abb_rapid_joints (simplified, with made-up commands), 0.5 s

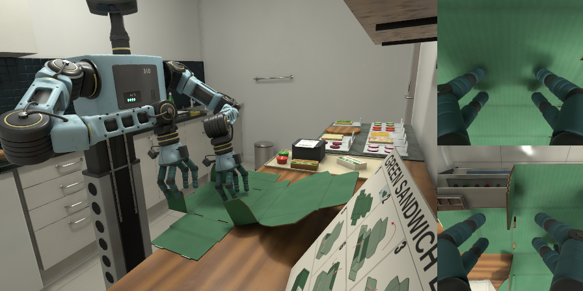R joints 55 49 -76 128 53 -91 -15, 383 -134 940, 20 0 -98, -1 100 0, 60, tips 19 -38 131, 19 38 131, -19 38 131, -19 -38 131. L joints 54 19 -78 93 42 -86 -19, 472 19 882, 25 0 -97, 0 100 0, 60, tips 18 38 131, 19 -38 131, -19 -38 131, -19 38 131. Torso joints 770. Base. Camera 860 -671 1247, -52 81 -25, 85 53 -6
T_ROB_R: MoveAbsJ [55.3,48.6,-76.2,128.4,53.1,-90.6,-14.7], v10, fine, tool0;
T_ROB_R: g_MoveTo 59.8;
T_ROB_R: Set_thumb [18.7,-37.8,131.1];
T_ROB_R: Set_index [18.6,38.1,131.0];
T_ROB_R: Set_middle [-18.6,37.9,131.3];
T_ROB_R: Set_ring [-18.6,-37.8,131.1];
T_ROB_L: MoveAbsJ [54.1,18.8,-77.9,93.2,42.4,-85.9,-19.0], v10, fine, tool0;
T_ROB_L: g_MoveTo 60.0;
T_ROB_L: Set_thumb [18.5,38.3,130.8];
T_ROB_L: Set_index [18.6,-37.9,130.8];
T_ROB_L: Set_middle [-18.6,-37.7,131.2];
T_ROB_L: Set_ring [-18.6,37.8,131.0];
Set_torso [770.4];
Set_base [0.0,0.0,0.0];

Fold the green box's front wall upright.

T_ROB_R: MoveAbsJ [54.4,48.4,-77.0,127.4,51.7,-89.4,-15.0], v30, fine, tool0;
T_ROB_R: g_MoveTo 60.0;
T_ROB_R: Set_thumb [18.7,-37.6,131.1];
T_ROB_R: Set_index [18.6,38.4,131.4];
T_ROB_R: Set_middle [-18.6,38.1,131.3];
T_ROB_R: Set_ring [-18.6,-37.6,131.1];
T_ROB_L: MoveAbsJ [53.4,18.8,-78.6,92.6,41.4,-84.8,-18.5], v10, fine, tool0;
T_ROB_L: g_MoveTo 66.1;
T_ROB_L: Set_thumb [19.5,39.1,131.8];
T_ROB_L: Set_index [18.6,-43.8,131.9];
T_ROB_L: Set_middle [-18.6,-37.5,131.0];
T_ROB_L: Set_ring [-18.6,37.3,131.0];
Set_torso [769.5];
